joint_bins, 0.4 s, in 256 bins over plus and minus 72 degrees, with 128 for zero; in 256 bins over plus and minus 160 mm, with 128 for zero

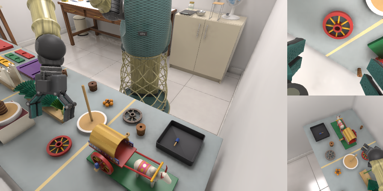R joints 132 23 25 90 109 31 -130, 949 -243 149, 52 -1 -86, 2 100 1, 106. Torso joints 548. Camera 1322 95 581, -77 -6 -64, -8 100 2

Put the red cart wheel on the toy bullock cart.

123 125 123 128 120 120 138 241 129
